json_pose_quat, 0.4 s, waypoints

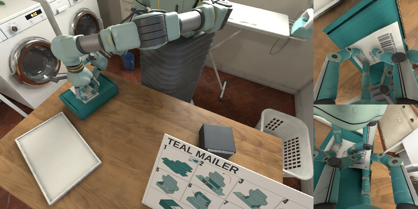R 585 -48 922, 86 3 -50, 1 -100 -4, 27, tips 0 -20 146, 18 10 147, -21 12 148. L 603 18 906, 1 -4 -100, 15 -99 5, 31, tips 0 24 147, 21 -11 146, -21 -11 146. Base. Camera 693 550 1466, -42 -41 -81, -74 67 5
{"right": {"position": [0.585, -0.048, 0.922], "rotation": [0.021, -0.867, 0.005, -0.498], "gripper": 0.027, "thumb": [0.000, -0.020, 0.146], "index": [0.018, 0.010, 0.147], "middle": [-0.021, 0.012, 0.148]}, "left": {"position": [0.603, 0.018, 0.906], "rotation": [0.023, 0.997, 0.076, 0.004], "gripper": 0.031, "thumb": [0.000, 0.024, 0.147], "index": [0.021, -0.011, 0.146], "middle": [-0.021, -0.011, 0.146]}, "base": [0.000, 0.000, 0.000]}

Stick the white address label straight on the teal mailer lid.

{"right": {"position": [0.585, -0.047, 0.922], "gripper": 0.026, "index": [0.018, 0.010, 0.146], "middle": [-0.020, 0.012, 0.147]}, "left": {"position": [0.603, 0.018, 0.894], "rotation": [0.000, 0.997, 0.076, 0.000], "gripper": 0.033, "index": [0.021, -0.014, 0.148], "middle": [-0.022, -0.013, 0.147]}}
